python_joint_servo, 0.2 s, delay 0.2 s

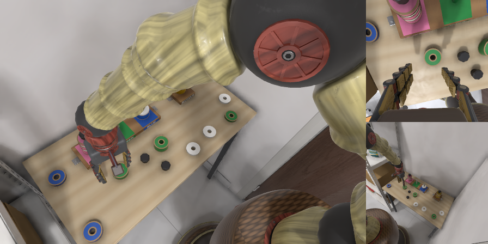R joints -43 17 36 93 -1 33 33, 425 366 96, 0 -1 -100, 19 -98 1, 68. Torso joints 255. Base. Camera 113 351 793, 48 -30 -82, -37 -92 12
arm.servo_j([-0.752, 0.302, 0.634, 1.625, -0.018, 0.578, 0.579])
arm.gripper.move(0.068)
torso.move(0.255)
base.move(0.000, 0.000, 0.000)

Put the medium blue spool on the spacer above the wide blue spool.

arm.servo_j([-0.947, 0.299, 0.646, 1.637, 0.000, 0.558, 0.758])
